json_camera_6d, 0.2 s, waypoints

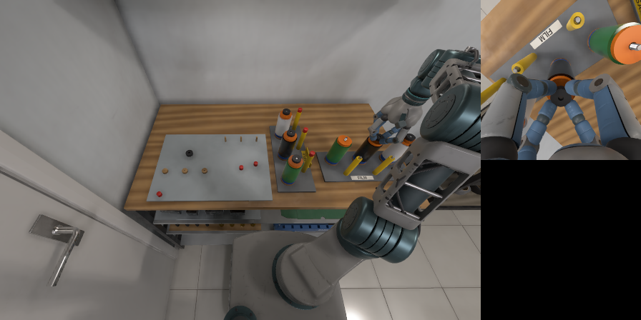R 514 -89 698, 0 57 82, -17 -81 56, 25, tips 0 -22 156, 22 0 157, 0 22 157, -22 0 157. Base. Head 2 55. Camera 686, 0 -57 -82
{"arm": {"position": [0.514, -0.089, 0.698], "rotation": [-0.986, 0.137, -0.097, -0.168, -0.810, 0.562], "gripper": 0.025, "thumb": [0.000, -0.022, 0.156], "index": [0.022, 0.000, 0.157], "middle": [0.000, 0.022, 0.157], "ring": [-0.022, 0.000, 0.157]}, "base": [0.000, 0.000, 0.000], "head": [0.033, 0.960]}

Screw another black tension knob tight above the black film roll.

{"arm": {"position": [0.514, -0.090, 0.698], "rotation": [-0.955, -0.244, 0.170, 0.298, -0.785, 0.544], "gripper": 0.011, "thumb": [0.000, -0.009, 0.150], "index": [0.000, 0.000, 0.146], "middle": [0.000, 0.000, 0.145], "ring": [-0.002, 0.000, 0.146]}, "base": [0.000, 0.000, 0.000], "head": [0.033, 0.960]}
